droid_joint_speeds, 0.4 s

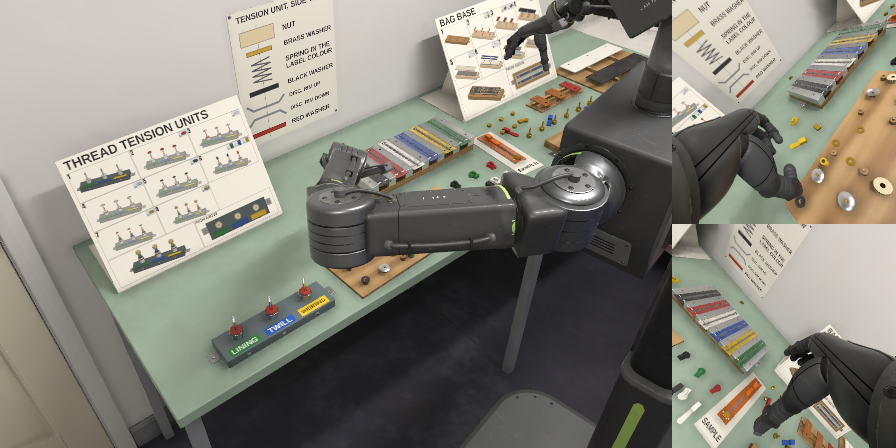R joints 35 91 -21 126 -103 71 -142, 442 -358 291, 0 0 -100, 100 0 0, 81, tips 13 -10 103, 18 89 104, 3 90 105, -11 90 102, -24 88 86. L joints 93 54 -111 107 71 -36 38, 534 159 135, -6 -12 -99, -88 47 0, 19, tips 14 -17 90, 14 -62 91, 5 -36 62, -9 -33 56, -18 -33 50. Torso joints 778. Base. Camera -157 873 933, 54 -53 -65, -72 -69 -4

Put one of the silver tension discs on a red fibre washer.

[0.00, -0.01, 0.00, 0.00, 0.00, 0.01, 0.00, 0.00, 0.000, 0.000, 0.000, 0.000, 0.000, 0.000, 0.000, 0.000, 0.000, 0.000, 0.000, 0.000, 0.000, 0.000, 0.000, -0.27, -0.08, 0.00, -0.11, -0.40, 0.12, 0.32, 0.77, 0.000, 0.000, 0.000, 0.000, 0.000, 0.000, 0.000, 0.000, 0.000, 0.000, 0.000, 0.000, 0.000, 0.000, 0.000, 0.000, 0.000, 0.000, 0.000]
